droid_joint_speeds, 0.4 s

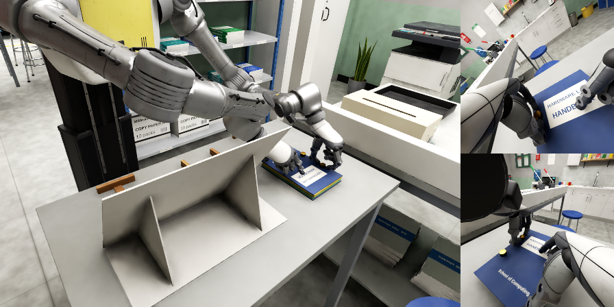R joints 78 12 -95 83 -152 49 -50, 566 207 37, -1 53 -85, 100 -2 -2, 76, tips 8 -13 132, 16 111 135, 7 47 81, -11 43 72. L joints 20 32 -24 99 21 -67 26, 666 287 29, 4 0 -100, -99 13 -3, 11, tips 17 -31 122, 18 -71 123, 6 -47 80, -11 -44 71. Torso joints 827. Base. Camera 832 -529 565, -46 70 -55, 82 57 4

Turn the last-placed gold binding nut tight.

[0.00, 0.00, 0.00, 0.00, 0.00, 0.00, 0.00, 0.42, 0.000, 0.000, 0.000, 0.000, 0.000, 0.000, 0.000, 0.000, 0.000, 0.000, 0.000, 0.000, 0.01, 0.04, -0.01, 0.00, 0.09, 0.05, -0.09, 0.99, 0.001, -0.013, 0.001, 0.003, 0.017, 0.002, 0.000, 0.000, 0.000, 0.000, 0.000, 0.000, 0.000, 0.000, 0.000, 0.000]
